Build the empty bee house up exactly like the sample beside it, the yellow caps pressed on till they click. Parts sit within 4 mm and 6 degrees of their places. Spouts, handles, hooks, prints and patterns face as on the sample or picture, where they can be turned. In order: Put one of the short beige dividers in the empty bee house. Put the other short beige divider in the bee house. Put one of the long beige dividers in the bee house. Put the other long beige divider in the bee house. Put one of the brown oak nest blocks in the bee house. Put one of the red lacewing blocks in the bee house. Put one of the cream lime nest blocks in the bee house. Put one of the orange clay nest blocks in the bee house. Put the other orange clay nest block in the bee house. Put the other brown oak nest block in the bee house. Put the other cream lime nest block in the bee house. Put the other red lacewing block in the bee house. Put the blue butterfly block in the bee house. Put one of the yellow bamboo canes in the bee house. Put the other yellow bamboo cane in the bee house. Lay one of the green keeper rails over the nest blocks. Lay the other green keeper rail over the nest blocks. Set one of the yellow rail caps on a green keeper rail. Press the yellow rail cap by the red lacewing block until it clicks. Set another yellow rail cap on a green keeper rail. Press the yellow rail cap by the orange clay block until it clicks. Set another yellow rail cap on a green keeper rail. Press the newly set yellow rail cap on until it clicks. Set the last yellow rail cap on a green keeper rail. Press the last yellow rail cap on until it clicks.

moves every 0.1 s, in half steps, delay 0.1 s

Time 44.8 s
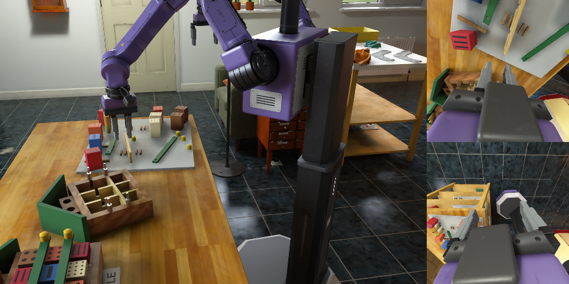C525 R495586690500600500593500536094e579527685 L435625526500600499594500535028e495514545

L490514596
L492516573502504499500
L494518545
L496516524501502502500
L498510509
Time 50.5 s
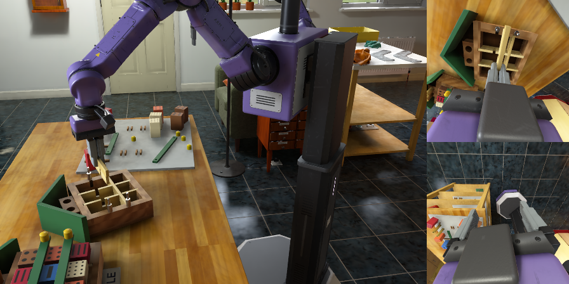C525 R495586690500600500593500536094e579527685 L431621465500600500585500552006e484520510

L500510485
L501506496500498500500
hold
hold
hold
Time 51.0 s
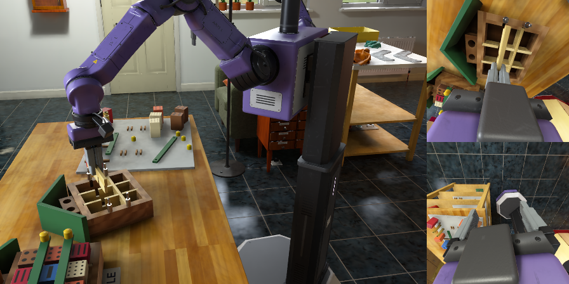C525 R495586690500600500593500536094e579527685 L431623463500600500585500553006e483521509

hold
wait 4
L500510500
L502522499
L502542499
L502556499500502500500
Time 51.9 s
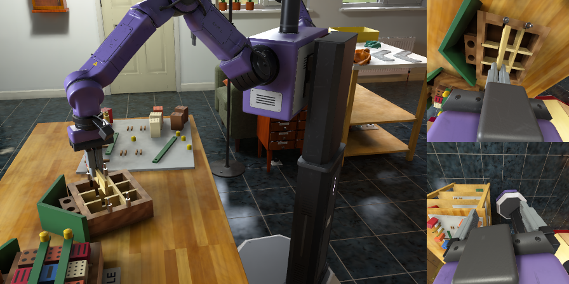C525 R495586690500600500593500536094e579527685 L432626463500600500585500553006e482522508

L500558500
L500550500
L500542500499500502500
L500538500
L502538499
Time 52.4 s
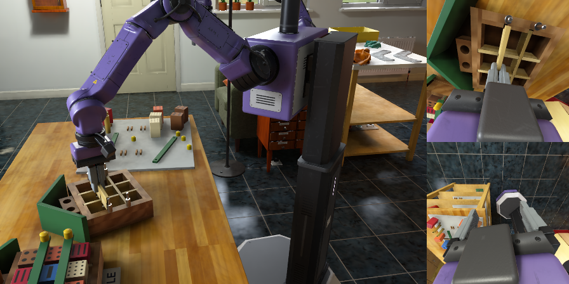C525 R495586690500600500593500536094e579527685 L431637463500600500585500553006e479527505

L500538500500500500500
L500534500
L500530500
L500518500
hold
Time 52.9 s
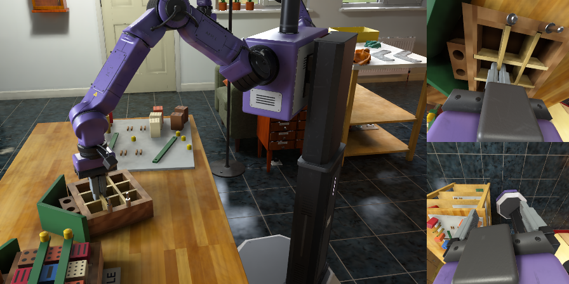C525 R495586690500600500593500536094e579527685 L431644463500600500585500553006e477531503

hold
hold
hold
L500500500500500500510
hold
hold
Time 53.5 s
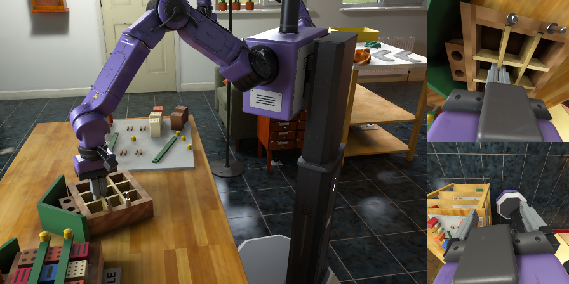C525 R495586690500600500593500536094e579527685 L432644463500600500585500553016e477531503

hold
L500498500
L500488500
L501472502
L502448508e515472523
L507428519500502500500e524458535
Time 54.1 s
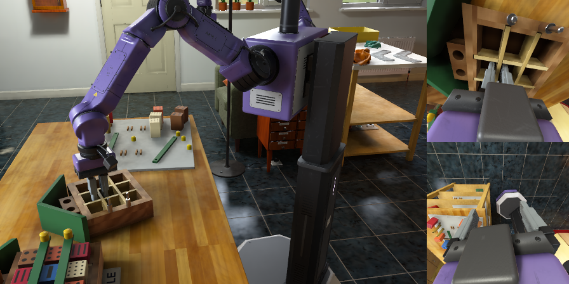C525 R495586690500600500593500536094e579527685 L431642463500600500585500553016e478529504

L514420550500506500500e536444554
L524424583500510500500
L534442611500514500500
L539460628499516498540
L541478636501518498540
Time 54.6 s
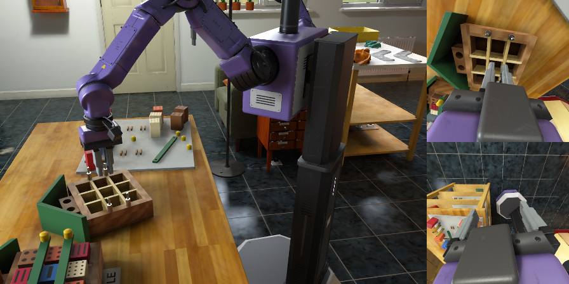C525 R495586690500600500593500536094e579527685 L436627477499600499588501547016e488516518

L542490638501520498534e549464577
L542496638502522499500e548472574
L542500638502524499500
L542500638502524499500
L542502638501524498500
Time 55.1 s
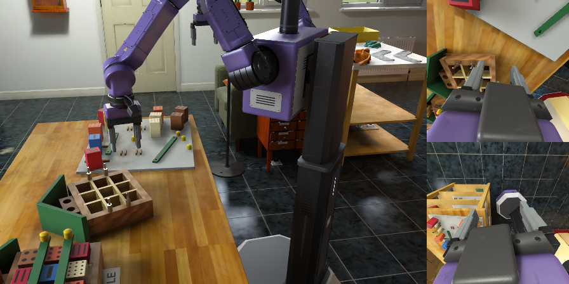C525 R495586690500600500593500536094e579527685 L444625506499600499594501534059e498509534

L540502638501524498500
L540502640501526498500e551492560
L540502640502526499500e553496560
L542502640502526499500e551498556
L542502640502526499500
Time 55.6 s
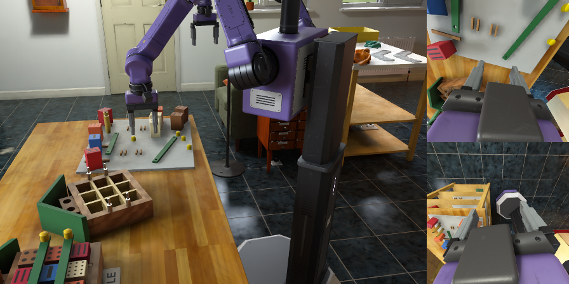C525 R495586690500600500593500536094e578527685 L452625536500600499599500516059e509508547

L542500640502524499500
L542502640502524499500e534500526
L542502640502522499500e519498507
L540502640502522499500e501498496
L538500641502520499500e488500495
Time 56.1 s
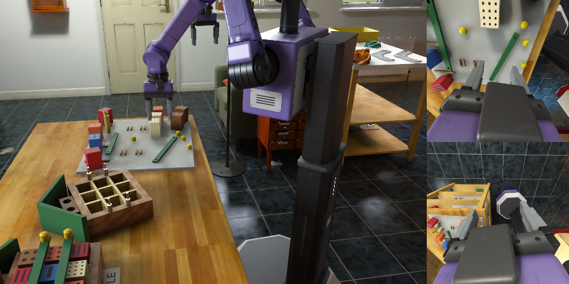C525 R495586690500600500593500536094e579527685 L461625565499600499600501499059e516508553

L537502637502518499500e479506498
L538504631502516499500e470510503
L533508615504512499500e464514506
L527512594504510499500e467516514
L518516563e473514514
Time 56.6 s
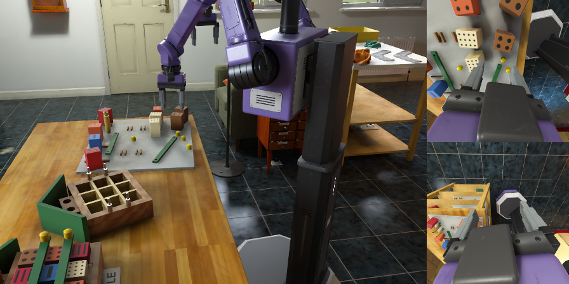C525 R495586690500600500593500536094e579527685 L468626591500600499599500487059e511510555

L511518538502504499500e477512513
hold
L502506508
hold
hold
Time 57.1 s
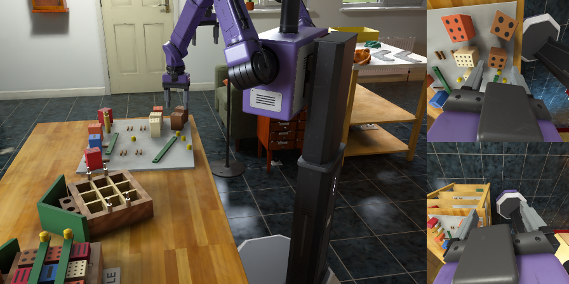C525 R495586690500600500593500536094e579527685 L470629598500600500599500485059e509512556

hold
L498512501
L498524501
L498540501
L498548501
L498546499
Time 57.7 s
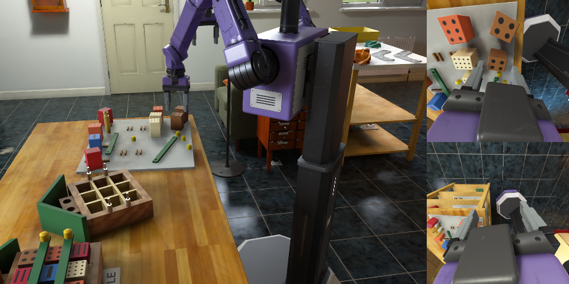C525 R495586690500600500593500536094e579527685 L470633598500600500599500485059e506514559

L499536498
L500520500
hold
hold
L500500500502500499480
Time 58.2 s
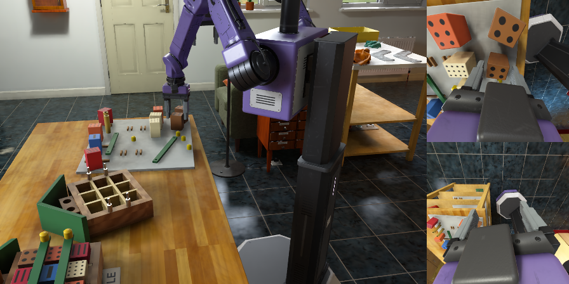C525 R495586690500600500593500536094e579527685 L470639598500600500599500485059e504516561

hold
hold
hold
hold
hold
L500488500
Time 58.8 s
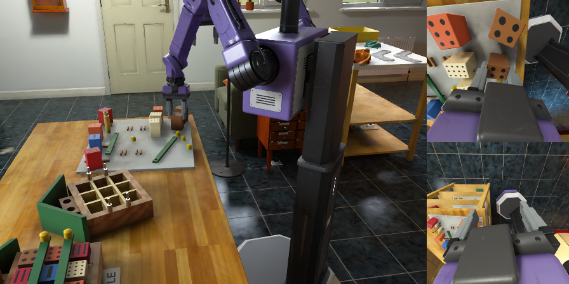C525 R495586690500600500593500536094e579527685 L470639598500600500599500485044e503516561

L499474498
L498446494500502500500
L496422485500504500500
L487404462500508500500
L475400436498512499500
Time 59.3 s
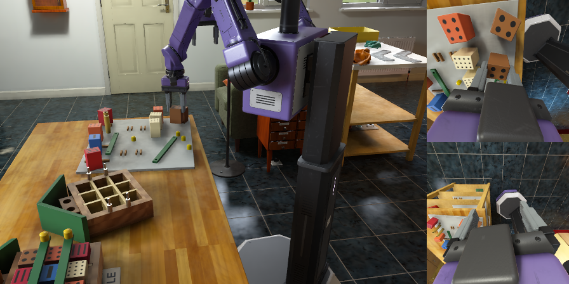C525 R495586690500600500593500536094e579527685 L469627596500600501598500483044e508511553

L463416409498518499500e519464407
L455438388498520499500e510474404
L450460375500522500500e500482404
L451476375499524498500e484492392
L463490394498522499500e444518350
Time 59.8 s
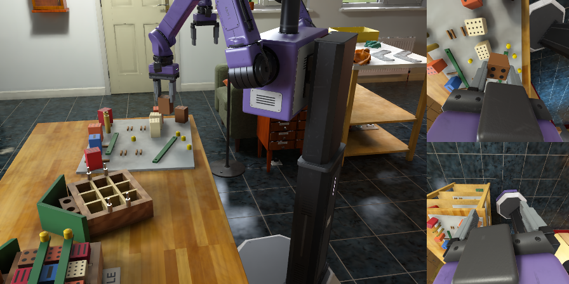C525 R495586690500600500593500536094e579527685 L460614573500600501595500469044e509505532

L473498420498516499500e414550317
L475500441498512501500e405582307
L473500449499510502500e413606321
L474502453499510502500e428624344
L475502449501510502500e443648352
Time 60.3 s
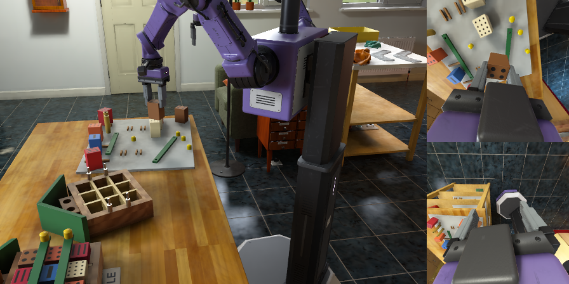C525 R495586690500600500593500536094e579527685 L455613559501600500591499459044e492521494

L472500437501512502500e455684359
L468500426501516502500e471710371
L463502413499518502500
L456502396499522502500
L449502381498526501500e523714458
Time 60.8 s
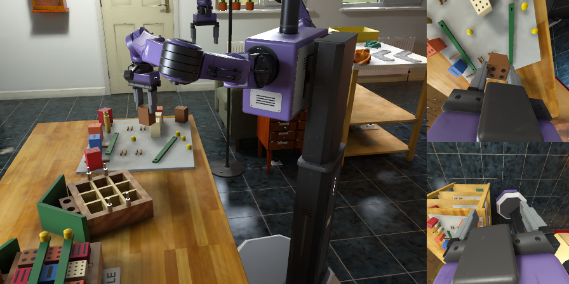C525 R495586690500600500593500536094e579527685 L448613544501600501585500448044e487565469

L446502370498528501500e540662474
L446504364496528501500e548600480
L448504361496528501500e548556480
L448502361496528501500e546528479
L448502363496528501500e538510481
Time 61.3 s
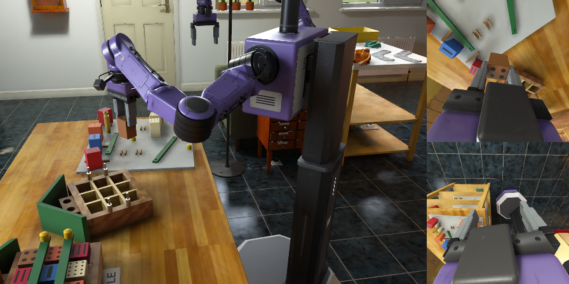C525 R495586690500600500593500536094e579527685 L437614516500600501573501431044e496589464

L446500364496526501500e527502486
L447500365498526501500e518498491
L447500365498524501500e510492493
L450502369498522501500
L453506378498518501500
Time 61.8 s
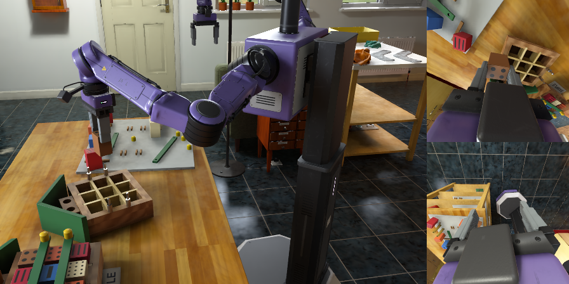C525 R495586690500600500593500536094e579527685 L426614488500600501559500419044e500589462

L460510397498514501500e492494502
L469514420498510501500e494492502
L481518447498506501500
L487516470
L494510487
